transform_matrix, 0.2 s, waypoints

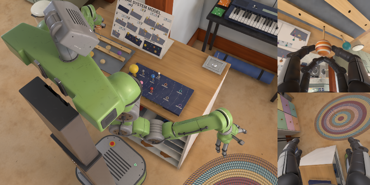R 378 -573 1076, 26 -33 -91, -96 6 -29, 126, tips 18 -74 147, 18 74 147, -18 74 147, -18 -74 147. L 551 548 987, 41 30 -86, -59 81 0, 38, tips 18 26 146, 18 -28 146, -18 -4 146, -18 5 146. Base. Camera -215 -575 2260, 36 37 -85, 67 -74 -3
right matrix: -0.146 -0.955 0.258 0.378 -0.942 0.055 -0.330 -0.573 0.301 -0.291 -0.908 1.076; gripper: 0.126; thumb: 0.018 -0.074 0.147; index: 0.018 0.074 0.147; middle: -0.018 0.074 0.147; ring: -0.018 -0.074 0.147
left matrix: -0.694 -0.592 0.410 0.551 -0.508 0.806 0.305 0.548 -0.510 0.003 -0.860 0.987; gripper: 0.038; thumb: 0.018 0.026 0.146; index: 0.018 -0.028 0.146; middle: -0.018 -0.004 0.146; ring: -0.018 0.005 0.146
base: 0.000 0.000 0.000

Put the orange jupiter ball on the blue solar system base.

right matrix: -0.146 -0.955 0.257 0.378 -0.942 0.055 -0.330 -0.573 0.301 -0.290 -0.908 1.076
left matrix: -0.712 -0.564 0.419 0.551 -0.484 0.826 0.290 0.524 -0.510 0.003 -0.860 1.010; gripper: 0.023; thumb: 0.018 0.003 0.137; index: 0.018 0.005 0.133; middle: -0.018 0.027 0.126; ring: -0.018 -0.026 0.126
